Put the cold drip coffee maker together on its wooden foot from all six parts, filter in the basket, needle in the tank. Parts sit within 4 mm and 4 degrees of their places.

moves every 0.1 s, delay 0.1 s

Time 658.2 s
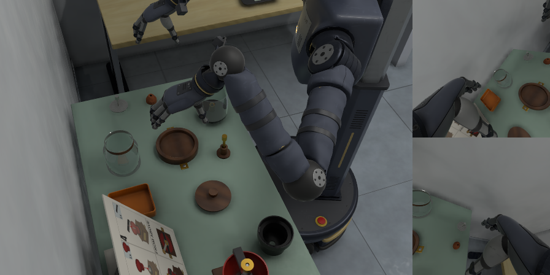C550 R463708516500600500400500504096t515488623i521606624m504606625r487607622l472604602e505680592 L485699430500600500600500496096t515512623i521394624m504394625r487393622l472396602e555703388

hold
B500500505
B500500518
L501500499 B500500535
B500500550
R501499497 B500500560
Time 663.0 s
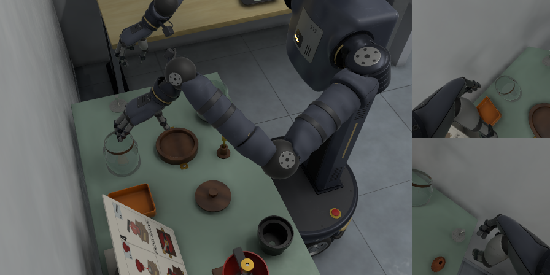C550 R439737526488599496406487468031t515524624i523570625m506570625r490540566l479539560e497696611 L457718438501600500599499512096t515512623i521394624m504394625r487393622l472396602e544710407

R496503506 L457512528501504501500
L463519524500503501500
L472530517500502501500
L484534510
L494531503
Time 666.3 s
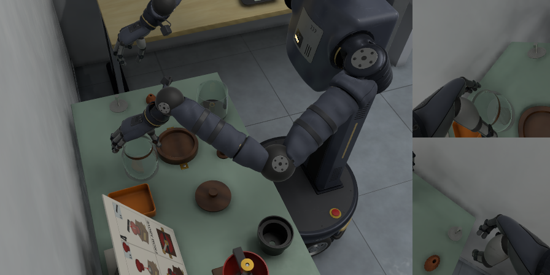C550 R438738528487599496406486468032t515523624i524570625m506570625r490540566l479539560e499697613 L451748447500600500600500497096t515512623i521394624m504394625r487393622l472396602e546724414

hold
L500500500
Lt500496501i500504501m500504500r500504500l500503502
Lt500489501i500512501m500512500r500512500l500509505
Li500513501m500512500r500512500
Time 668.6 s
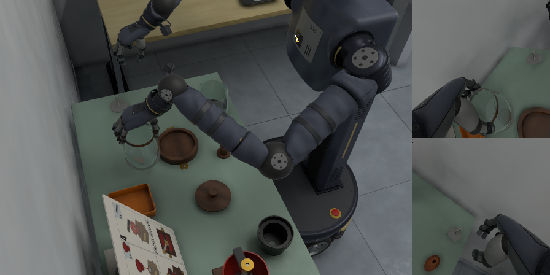C550 R438738528487599496406486468032t515523624i524570625m506570625r490540566l479539560e499697613 L456733451500600500600500497076t515499624i521407625m504407626r487413622l473410609e544718413

L536489527
L537496529
L536501528
L527514521
L517525512
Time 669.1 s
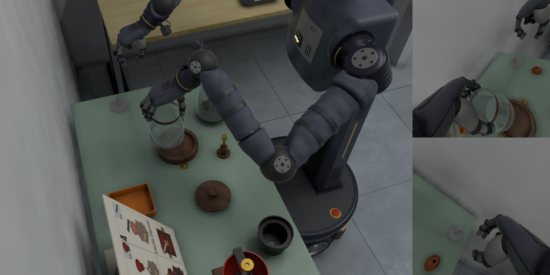C550 R438738528487599496406486468032t515523624i524570625m506570625r490540566l479539560e499697613 L475730466499600500600501497076t516499624i521407625m504407626r487413622l473410609e547723412

L508526505500500499500
L502521502t499477499m501507499r501502500
L500511500
hold
hold
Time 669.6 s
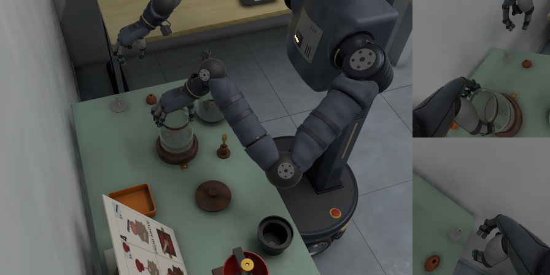C550 R438738528487599496406486468032t515523624i524570625m506570625r490540566l479539560e499697613 L478740468500600500600500497076t515499624i521407625m504407625r488413622l473410609e550728412

hold
hold
hold
hold
L500504501
L500509501
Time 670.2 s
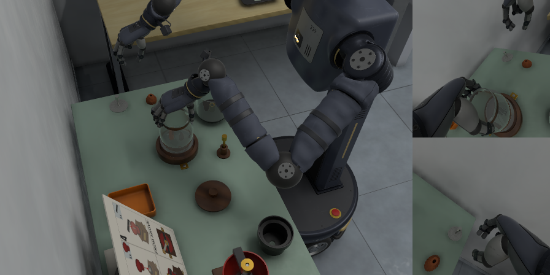C550 R438738528487599496406486468032t515523624i524570625m506570625r490540566l479539560e499697613 L478741468500600500600500497076t515499624i521407625m504407625r488413622l473410609e550728412

L500509500
L500507499
L500506500
L500506500
hold
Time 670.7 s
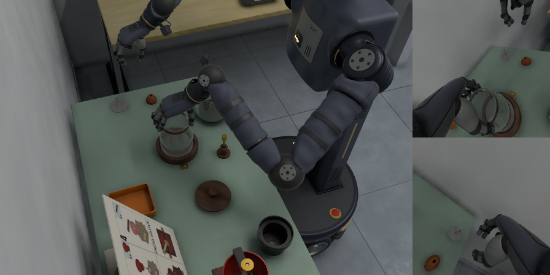C550 R438738528487599496406486468032t515523624i524570625m506570625r490540566l479539560e499697613 L477745468500600500600500497076t515499624i521407625m504407625r488413622l473410609e552730412

hold
hold
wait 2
L501500500t500489500i500506500m500504500r500501500
Lt499500500i500501500m500501500r500501500
Lt500501500i500498500m500498500r500498500l500499499
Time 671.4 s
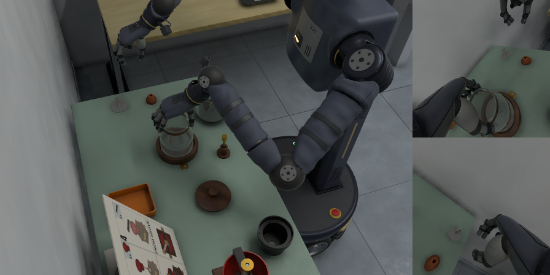C550 R438738528487599496406486468032t515523624i524570625m506570625r490540566l479539560e499697613 L478746468500600500600500497077t515499624i521407625m504407625r488413622l473410609e552730412

L500499500t500502500i500497500m500497500r500497500l500497499
Lt500503500i500496500m500496500r500495500l500496498
Lt500507500i500493500m500492500r500488500l500492497
Lt500509499i500492499m500492500r500486500l499489495
Lt500506499m500494500r500489500
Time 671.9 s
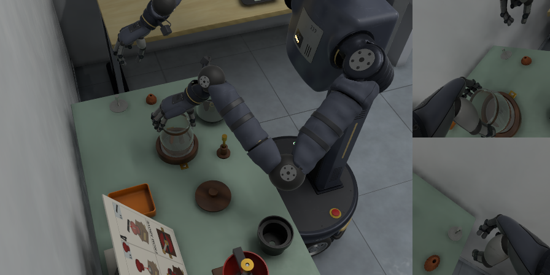C550 R438738528487599496406486468032t515523624i524570625m506570625r490540566l479539560e499697613 L478746468500600500600500497095t515508624i522399625m504398625r487400622l473404607e552730412

Ll499493496
hold
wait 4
L500494500
L500482500
L501471499
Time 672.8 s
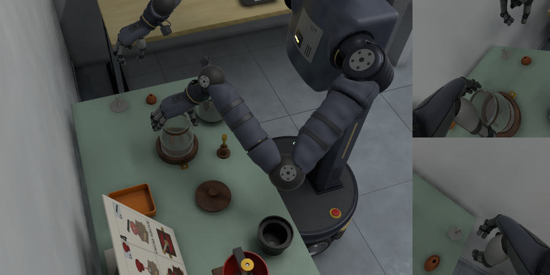C550 R438738528487599496406486468032t515523624i524570625m506570625r490540566l479539560e499697613 L478745468500600500600500497096t515511623i522396624m504396625r487395622l473400605e552730412

L503466497
L510468488500502500500
L521476476500503500500e514487477
L529486466500504500500e528493469
L532496461500505500500
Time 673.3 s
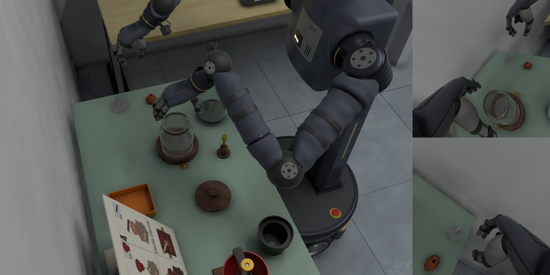C550 R438738529487599496406486468032t515523624i524570625m506570625r490540566l479539560e499697613 L484728460499600500600501494096t515511623i522396624m504396625r487395622l473400605e555722404

L532503460500505499500
L532504461500505499500
L533503462500505499500
L533503461500504500500
L533503461500504500500
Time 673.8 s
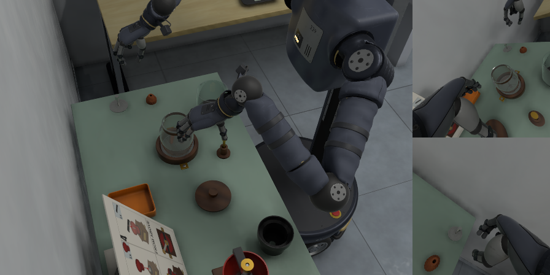C550 R438738528487599496406486468032t515523624i524570625m506570625r490540566l479539560e499697613 L502729438500600500599500484096t515511623i522396624m504396625r487395622l473400605e584720388

L532504461500505499500
L532504461500505499500
L533504461500504500500
L530503465500504500500
L524501472500504499500
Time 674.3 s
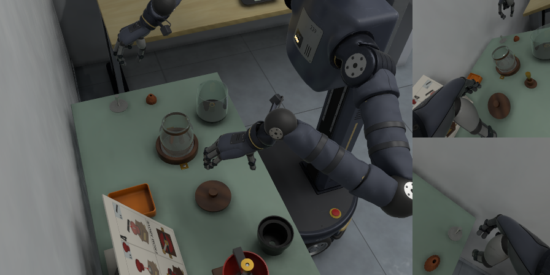C550 R438738528487599496406486468032t515523624i524570625m506570625r490540566l479539560e499697613 L519732419500600500597500477096t514511623i522396624m504396625r487395622l473400605e613705381

L519501477500504499500e531416506
L519502476500503500500e524428513
L525502468500503501500
L531503462500503500500
L533503460500504500500
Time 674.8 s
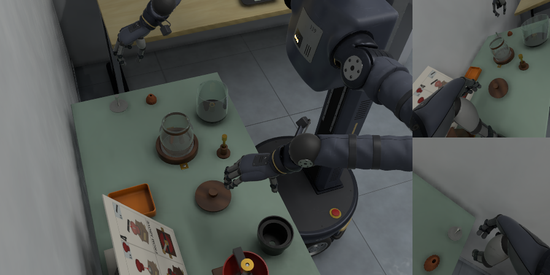C550 R438738529487599496406486469032t515523624i524570625m506570625r490540566l479539560e499697613 L534733401500600500595500469096t514511623i521396624m504396625r487395622l473400605e634663388

L531507463500505500500
R500500500 L523519472500504499500
L515530482500503499500
L507531492
L502524498
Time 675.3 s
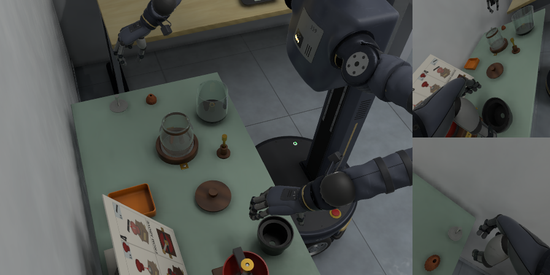C550 R438738528487599496406486468032t515523624i524570625m506570625r490540566l479539560e499697613 L546743386500600500593500463096t514511623i521396624m504396625r487395622l473400605e639665390

L500513500
hold
hold
hold
hold
hold
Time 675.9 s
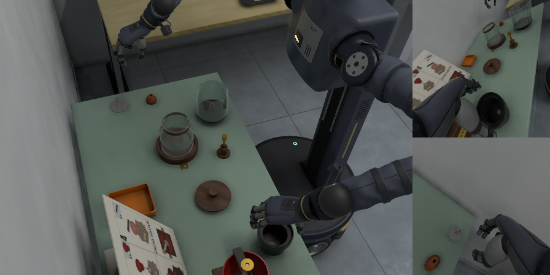C550 R438738528487599496406486468032t515523624i524570625m506570625r490540566l479539560e499697613 L547747386500600500593500463096t515511623i522396624m504396625r487395622l473400605e638666389

Lt501501500i500498500
Lt501508497i500490496m500494497r500497499l499496498
Lt500516492i500482490m500486493r500490495l499494497
Lt500521486i499480486m500480488r500483490l498486490
Lt498517487i500482485m500481486r500482487l497480483
Lt500509492m500487490l498483485
Lt500504495r500491493
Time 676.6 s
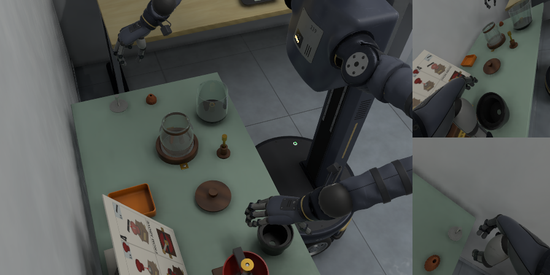C550 R438738528487599496406486468032t515523624i524570625m506570625r490540566l479539560e499697613 L547747386500600500593500463096t515532611i521375612m504376614r487379613l471388597e638666389

Lr500494495
Lt500500499i500500501m500501500r500498499
L500505501t500493507i500509508m500510508r500510508l502510509
L500513501t500489510i500512510m500512510r500512510l502511511
L500519500t500490508i500513510m500511509r500512509l501510509
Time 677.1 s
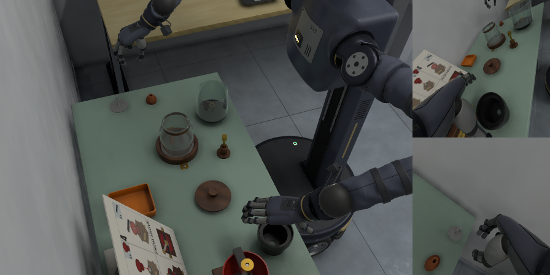C550 R438738528487599496406486468032t515523624i524570625m506570625r490540566l479539560e499697613 L547749386500600500593500463096t515532610i521375612m504375613r487376610l471382592e637667388

L500521500t500491505i500506504m500505504r500505504l500504503
L500519500t500494503i500506503m500505503r500504503l500502501
L501517500
L501511500t500499501i500501500m500501500r500502501
Li500505502m500503501
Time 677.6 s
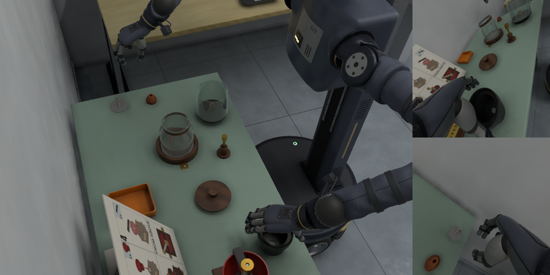C550 R438738528487599496406486468032t515523624i524570625m506570625r490540566l479539560e499697613 L547759386500600500593500463096t515520618i521387619m504386621r487385618l472389597e635671386

Lt500505498i500500501m500501501
Lt500495503i500505504m500506504r500505503l500504504
Lt500489506i500508505m500511505r500512504l500511507
Li500512504m500512503r500512503
L500500500t500487504i500513503m500512502r500511501l501508505
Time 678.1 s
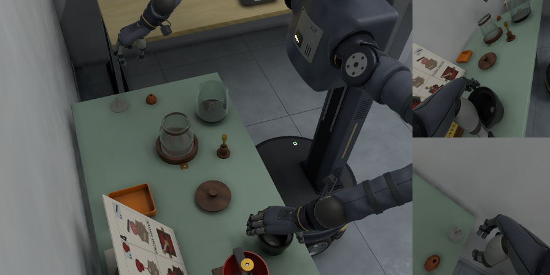C550 R438738528487599496406486468032t515523624i524570625m506570625r490540566l479539560e499697613 L547760386500600500593500463096t515517621i521391623m504391624r488391620l472394601e635671386

Lt500489502i500509501m500512500r500512500
Li500507500m500511500r500506500
Lt500497501i500504501m500501500r500504500l500504502
Lt500483503i499510502m500503500
Lt501467503i499516502m500506500
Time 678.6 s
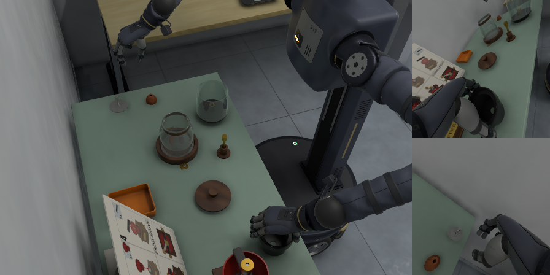C550 R438738528487599496406486468032t515523624i524570625m506570625r490540566l479539560e499697613 L547760386500600500593500463090t515508624i521404626m504403625r488406621l472403606e635671386

Lt501467502i499517501m500508500
Lt501465502i499523500m501514500r500506501l500504501
Lr500507501l500504502
Lt500467502
Lm501513499r501505500
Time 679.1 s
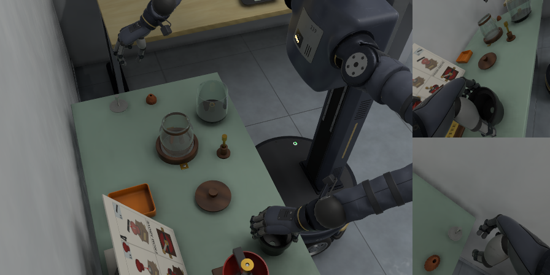C550 R438738528487599496406486468032t515523624i524570625m506570625r490540566l479539560e499697613 L547760386500600500593500463086t515506625i521404625m504403626r487408622l472408608e635671386

hold
R498500498 L500498500
R492503491500499500500 L500490500
R486507482500497500500 L499480501
R479510473500496500500 L495470506500499500500
R475513470500495500500 L489465513500498500500
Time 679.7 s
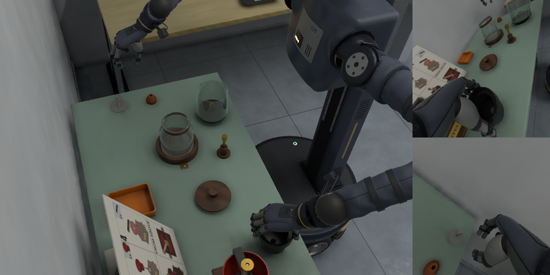C550 R434740524487599496407486466032t515523624i524570625m506570625r490540566l479539560e496698609 L547755386500600500593500463087t515506625i521405626m504403625r487408622l472409608e636669387

R478518473499496501500 L481469523500497500500
R484524480499497501500 L473475532500496500500e487498495
R492524490 L469480538501496500500e482506491
R498520498 L469483539501496500500e479524487
R500511500 L469484539500496500500
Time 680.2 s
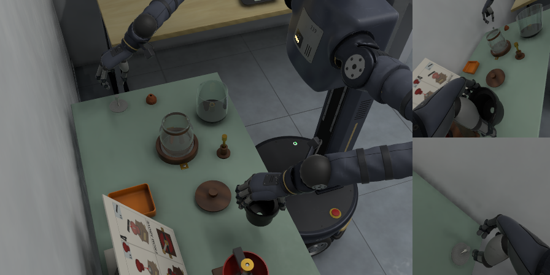C550 R424751512487599494409486461032t515523624i524570625m506570625r490540566l479539560e491704596 L533739402501600500595499469087t515506625i521405626m504403625r487408622l472409608e630671384

L470484536500495501500t499465502i499521500
L470485535501494501500e456583492
L468484536501494501500e441573500
L466483539500495500500
L467484540499496500500
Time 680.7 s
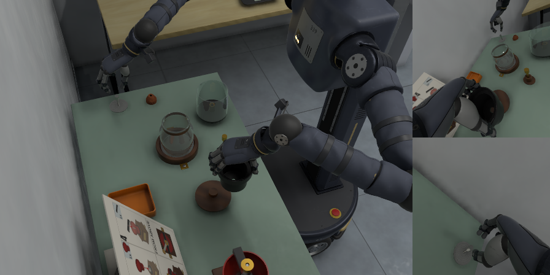C550 R424753512487599494409486461032t515523624i524570625m506570625r490540566l479539560e491704596 L516730422500600501598501479087t515506625i521405625m504403625r487408622l472409608e603709382

L468484540499496500500
L469484539500496500500
L469484539500496500500
L469484539500496500500
L469484538500495501500
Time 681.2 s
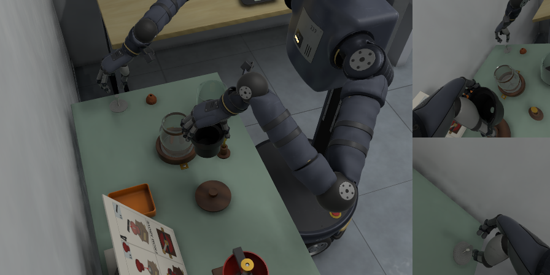C550 R424753512487599494409486461032t515523624i524570625m506570625r490540566l479539560e491704596 L498721444500600500599500487087t515506625i521405625m504403625r487408622l472409608e566715393

L469484538500495501500
L469484539500496500500
L470487537500496500500
L477504529500497501500
L485521519500498501500
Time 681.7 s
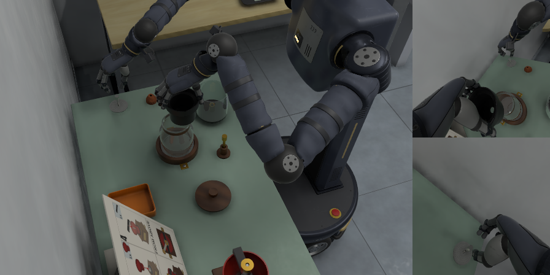C550 R424753512487599494409486461032t515523624i524570625m506570625r490540566l479539560e491704596 L480714465500600500600500495087t515506625i522405625m504403625r487407622l472409608e543711409

L493527508
L498522502
L501513500
L501504500
hold
